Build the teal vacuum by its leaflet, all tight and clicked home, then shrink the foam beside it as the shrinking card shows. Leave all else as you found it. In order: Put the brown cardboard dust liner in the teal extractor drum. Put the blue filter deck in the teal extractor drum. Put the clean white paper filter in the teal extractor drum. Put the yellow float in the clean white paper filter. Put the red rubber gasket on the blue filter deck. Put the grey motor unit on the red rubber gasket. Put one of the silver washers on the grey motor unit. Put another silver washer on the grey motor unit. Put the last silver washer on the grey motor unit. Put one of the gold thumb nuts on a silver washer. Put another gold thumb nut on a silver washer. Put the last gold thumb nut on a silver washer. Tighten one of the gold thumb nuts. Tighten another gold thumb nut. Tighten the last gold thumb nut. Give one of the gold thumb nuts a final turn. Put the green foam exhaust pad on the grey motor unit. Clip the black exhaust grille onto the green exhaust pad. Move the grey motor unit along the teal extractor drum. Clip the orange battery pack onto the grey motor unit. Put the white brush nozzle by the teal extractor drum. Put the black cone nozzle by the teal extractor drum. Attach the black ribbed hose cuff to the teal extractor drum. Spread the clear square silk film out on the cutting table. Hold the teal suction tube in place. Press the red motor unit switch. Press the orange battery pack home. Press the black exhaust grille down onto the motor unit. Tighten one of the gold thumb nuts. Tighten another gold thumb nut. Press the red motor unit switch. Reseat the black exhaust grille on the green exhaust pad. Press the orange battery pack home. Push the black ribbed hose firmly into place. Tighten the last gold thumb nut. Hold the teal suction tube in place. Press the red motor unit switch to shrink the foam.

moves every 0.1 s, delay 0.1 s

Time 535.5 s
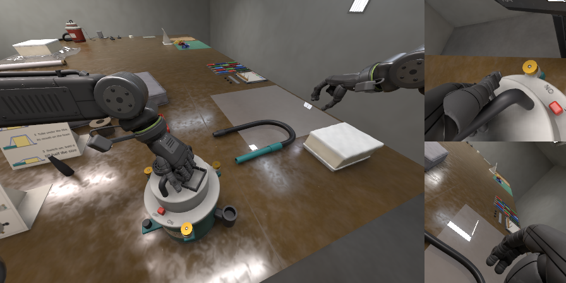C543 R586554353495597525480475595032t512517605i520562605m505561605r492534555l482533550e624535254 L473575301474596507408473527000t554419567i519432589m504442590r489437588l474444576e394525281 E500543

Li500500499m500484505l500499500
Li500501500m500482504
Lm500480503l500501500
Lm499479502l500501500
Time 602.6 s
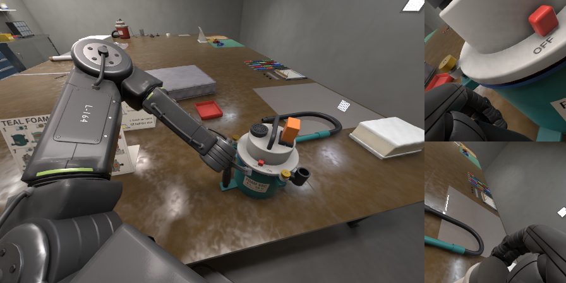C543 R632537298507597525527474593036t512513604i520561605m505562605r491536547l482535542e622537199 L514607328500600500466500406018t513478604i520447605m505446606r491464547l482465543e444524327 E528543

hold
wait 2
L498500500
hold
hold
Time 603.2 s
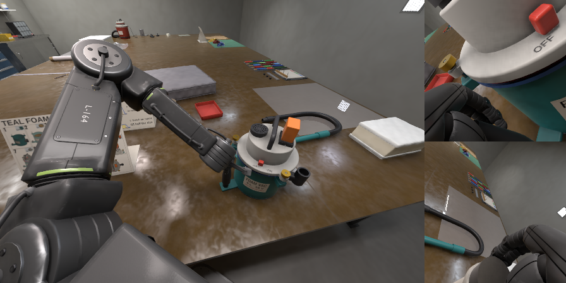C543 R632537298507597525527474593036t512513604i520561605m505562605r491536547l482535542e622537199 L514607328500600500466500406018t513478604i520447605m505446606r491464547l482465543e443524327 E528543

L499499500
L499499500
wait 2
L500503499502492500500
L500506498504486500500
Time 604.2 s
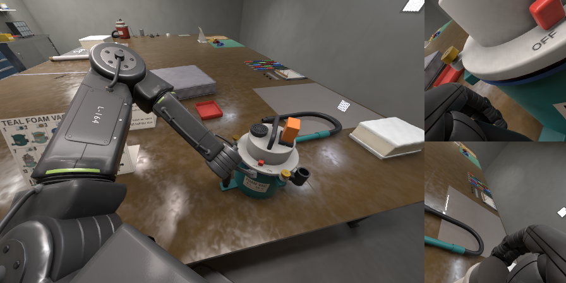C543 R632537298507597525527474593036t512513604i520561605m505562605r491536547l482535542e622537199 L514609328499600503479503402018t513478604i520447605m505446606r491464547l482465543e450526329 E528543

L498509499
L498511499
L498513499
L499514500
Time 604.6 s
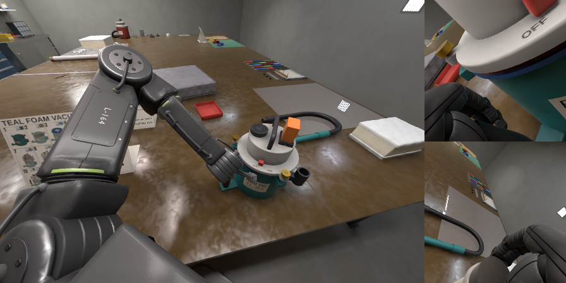C543 R632537298507596525527474593036t512513604i520561605m505562605r491536547l482535542e622537199 L514613328499600504480504402018t513478604i520447605m505446606r491464547l482465543e452527329 E528543

L499512500
L499510499
hold
hold
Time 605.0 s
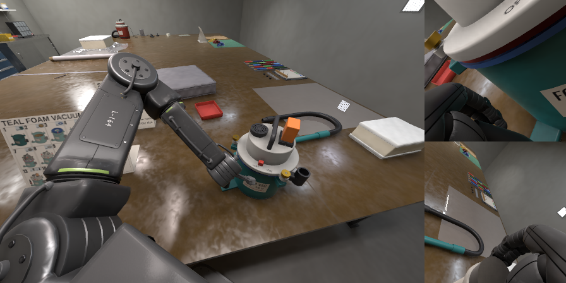C543 R632537298507597525527474593036t512513604i520561605m505562605r491536547l482535542e622537199 L514617328499600504480504402018t513478604i520447605m505446606r491464547l482465543e454531330 E528543

hold
Lt501487496i498508497m500508496
Lt500496499i499503499m500503499
L499500500t500501500i500499500m500499500
Lt500501500i500498500m500498500
Lt500501500i500498500m500498500
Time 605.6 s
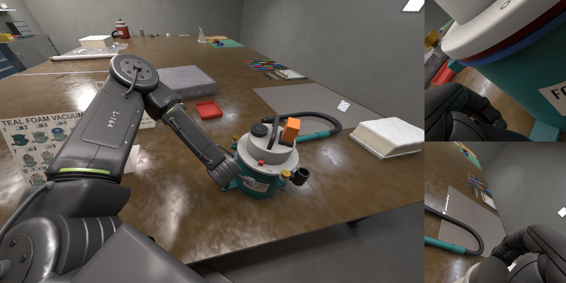C543 R632537298507596525527474593036t512513604i520561605m505562605r491536547l482535542e622537199 L514617328499600504480504402020t513479604i520446605m505446605r491464547l482465543e454531331 E528543

L498499499t500502500i500498500m500498500
L498494499t500505500i500493500m500493500r500501501l500501501
L498486499t500508500i500491500m500491500e499488495
L499473500t500505500m500493500r500502505l500502504e499471489
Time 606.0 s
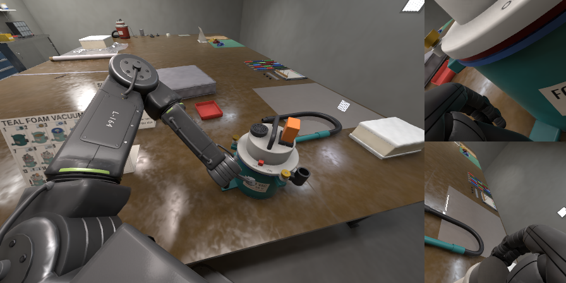C543 R632537298507596525527474593036t512513604i520561605m505562605r491536547l482535542e622537199 L514617328499600504480504402026t512481604i520443605m505442606r491464547l482465543e454531330 E528543

L499465499t500502500r500501503l500501503e496463485
L499471499r501502504l501501505
L499483499r500500504
L499494500r500500504l501500503
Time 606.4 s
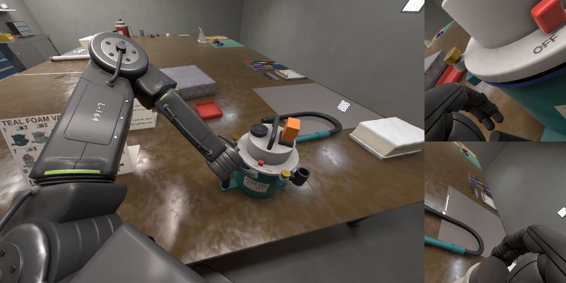C543 R632537298507596525527474593036t512513604i520561605m505562605r491536547l482535542e622537199 L514607328499600504480504402038t512486604i520436605m505435606r491466551l481467547e452521327 E528543

hold
Ll500500501
hold
R493505500500495499500 L498487499
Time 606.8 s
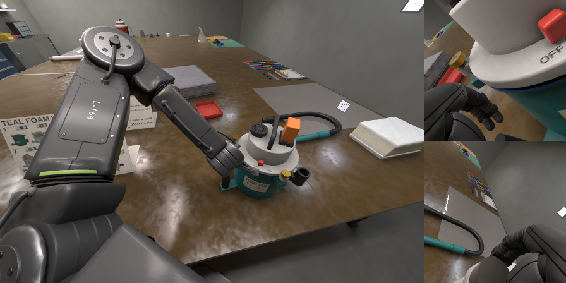C543 R632537298507597525527474593036t512513604i520561605m505562605r491536547l482535542e622537199 L514606328499600504480504402038t512486604i520435605m505435606r492466555l482467550e452520326 E528543

R485516503499486498500 L498464500
R477527506498478497500 L494446507501501500500e469473481
R472533507497473497500 L486440517502505499500e452477478
R471534508497471497500 L477446529504509498500e438490478
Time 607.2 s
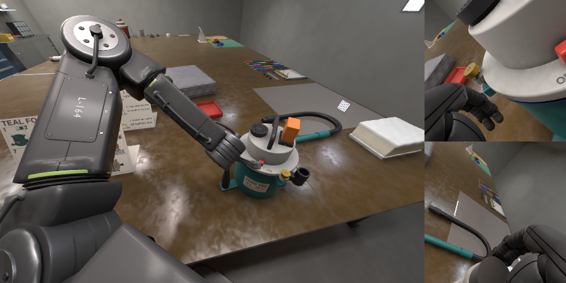C543 R627543299505597525510475596036t512513604i520561605m505562605r491536547l482535542e622540199 L513594330499600505479505402038t512486604i520435605m505435606r492466555l482467550e442512321 E528543

R470535509497471497500 L470454539505512497500e429508481
R470535509497471497500 L466460545505513497500e427529485
R470535509497471497500 L464463548506514497500e430545488
R471535509497471497500 L463464550506514497500e440552489
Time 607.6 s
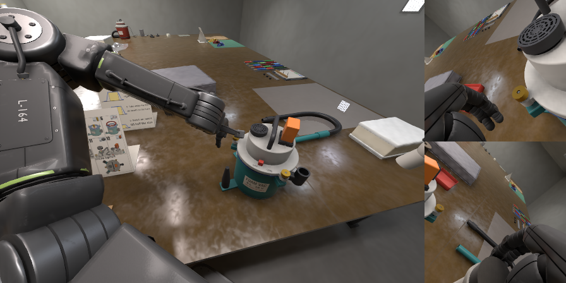C543 R619554302502597523480478596036t512513604i520561605m505562605r491536547l482535542e623542201 L505579341502600509468509406038t512486604i520435605m505435606r492466555l482467550e424515316 E528543

R471535509497471497500 L462465550507514497500
R472535508497471497500 L462465550507514497500
R472535508497471498500 L462465549507514497500
R472535508497471497500 L463464549506514496500
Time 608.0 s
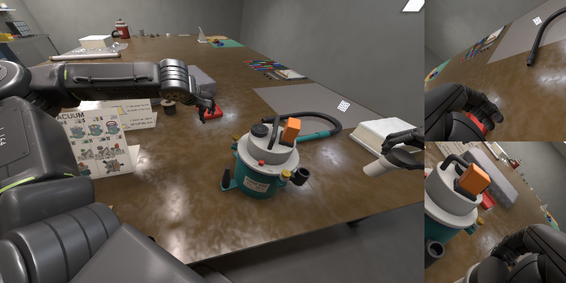C543 R609566305498598519448483584036t512513604i520561605m505562605r491536547l482535542e624544206 L494567358508599515453517413038t512486604i520435605m505435606r492466555l482467550e405531311 E528543

R472535508497471497500 L463464549506514496500
R477529506497477498500 L470470540506511497500
R485517503498486499500 L481482524
L492492509
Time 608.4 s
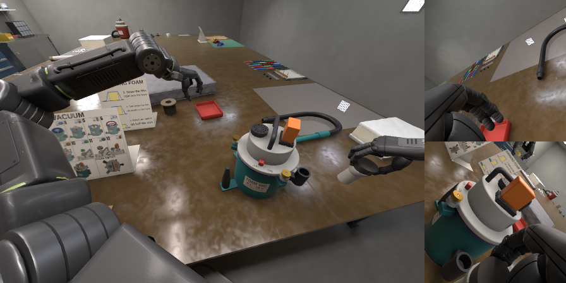C543 R600578308496599514423488562036t512513604i520561605m505562605r491536547l482535542e624548216 L482555375516597519441524423038t512486604i520435605m505435606r492466555l482467550e400536308 E528543

R498501498
L500498498
hold
hold
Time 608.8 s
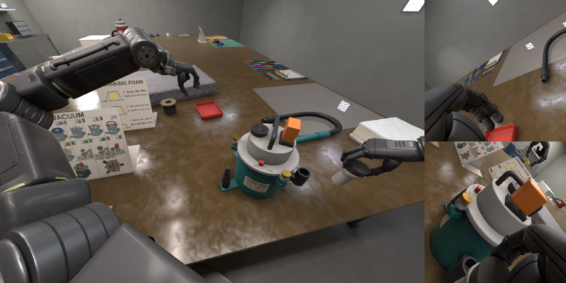C543 R598580308496599513420489558036t512513604i520561605m505562605r491536547l482535542e624548218 L480554378516597520439526425038t512486604i520435605m505435606r492466555l482467550e400536308 E528543

hold
R501499499
R501499499 L500499498500501500500
Rt504539486
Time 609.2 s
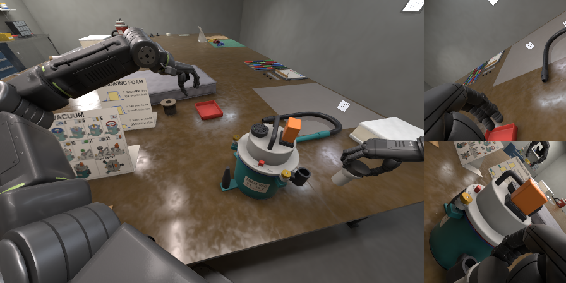C543 R599580308496599513420489559036t512513604i520561605m505562605r491536547l482535542e624548218 L480554378516597520439526425038t512486604i520435605m505435606r492466555l482467550e400536308 E528543

hold
R500500499 L500500499
hold
hold
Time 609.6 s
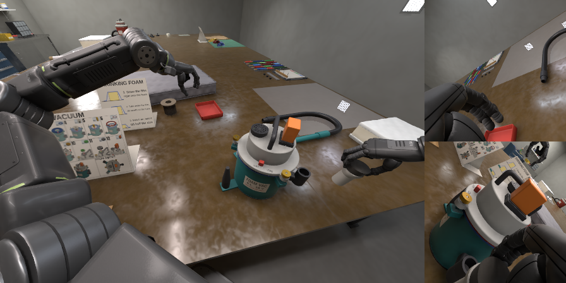C543 R599580308496599513420489559036t511513604i520561605m505562605r491536547l482535542e624548218 L480554378516597520439526425038t512486604i520435605m505435606r492466555l482467550e400536308 E528543

L500499498
B503496506
B509489517
B515482530
B521475541
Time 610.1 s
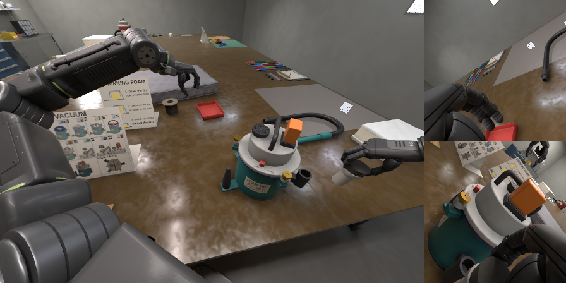C543 R599580309496599513420489559036t511513604i520561605m505562605r491536547l482535542e626549218 L480554378517596520439526426038t512486604i520435605m505435606r492466555l482467550e402536309 E528543

B526469551
B531464560
B535460567
B538457572
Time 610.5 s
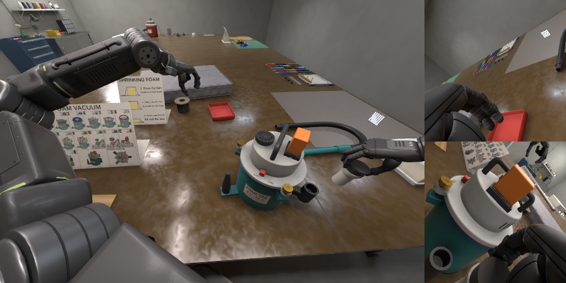C543 R599580309496599513420489559036t511513604i520561605m505562605r491536547l482535542e627549223 L480554378516597520439526426038t512486604i520435605m505435606r492466555l482467550e401536307 E528543

B540455575
B540455576
B539456575
B537458571
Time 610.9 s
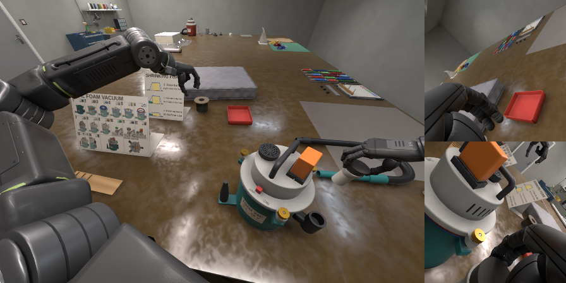C543 R599580309495599513420489559036t511513604i520561605m505562605r491536547l482535542e624548218 L480554378516597520439526426038t512486604i520435605m505435606r492466555l482467550e400536309 E528543

B534461565
B530465558
B526470550
B520476539
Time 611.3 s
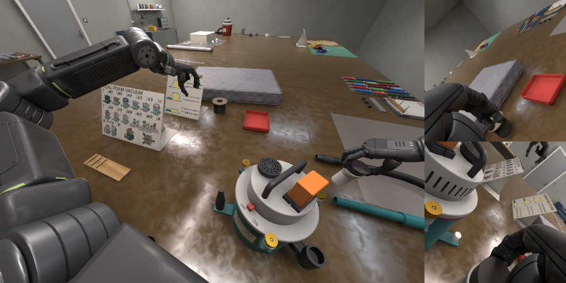C543 R599580308495599513420489559036t511513604i520561605m505562605r491536547l482535542e623548218 L480554378516597520439526426038t512486604i520435605m505435606r492466555l482467550e399536308 E527543

Rt506539486i497478492 B514483527
B508491515
hold
hold
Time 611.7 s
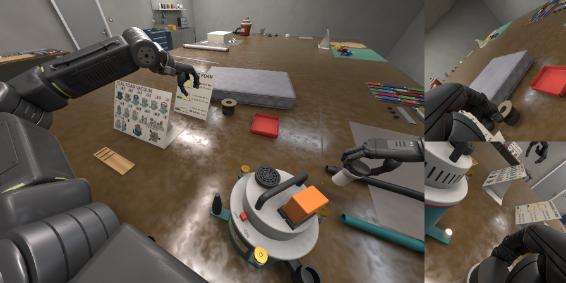C543 R598580308495599513420489559036t512513604i519561605m504562605r491536547l482535542e623548217 L480554377516597520439526426038t512486604i520435605m505435606r492466555l482467550e399537308 E527543

hold
hold
hold
hold
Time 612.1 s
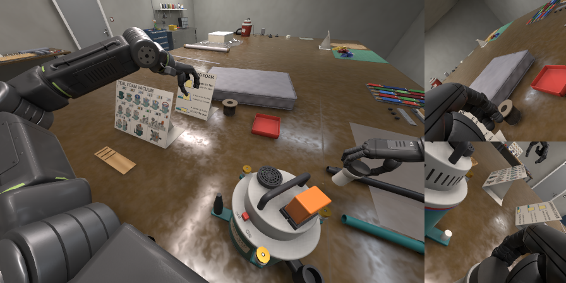C543 R599580308496599513420489559036t512513604i519561605m504562605r491536547l482535542e625548218 L480554378516597520439526426038t512486604i520435605m505435606r492466555l482467550e400536308 E528543

R500499499
hold
hold
hold
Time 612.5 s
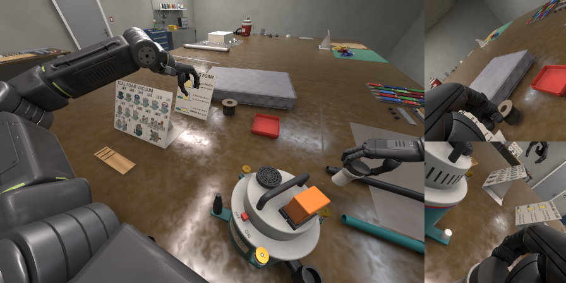C543 R599580308496599513420489559036t512513604i519561605m504562605r491536547l482535542e624548218 L480554378516597520439526425038t512486604i520435605m505435606r492466555l482467550e400536308 E528543

hold
R477493506499491499500
R453486513498482498500
R435481519498476497500e487489551
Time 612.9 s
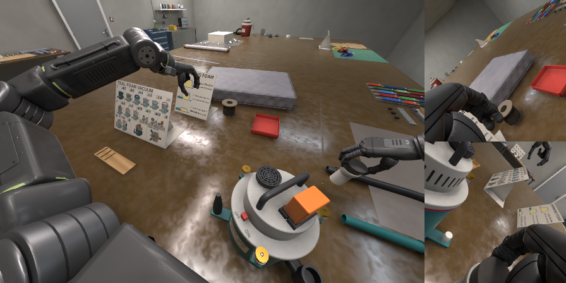C543 R595579310495599512417489554036t512513604i519561605m504562605r491536547l482535542e624548219 L480554378516597520439526426038t512486604i520435605m505435606r492466555l482467550e400536309 E528543

R429480521498474497500e481485558
R428480520498474497500e476483558
R428480519497474497500e469478559
R429485519497474497500e462478560
